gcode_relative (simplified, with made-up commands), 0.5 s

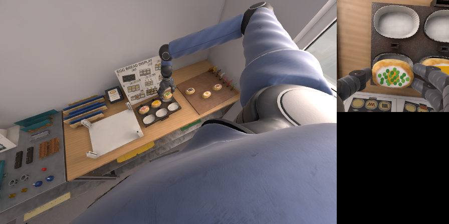R 645 -344 80, 0 0 -100, -2 100 0, 72, tips 0 -49 177, 15 46 178, -15 46 178. Base. Head -31 60. Camera 114 -42 859, 43 -25 -87, -51 -86 0

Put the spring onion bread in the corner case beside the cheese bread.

G91 G1 X0.5 Y0.3 Z-29.5 A0.0 B0.0 C0.0 S72.2
M100 (thumb) 0.0 -2.7 0.2
M100 (index) 0.0 2.6 0.1
M100 (middle) 0.0 2.2 0.1
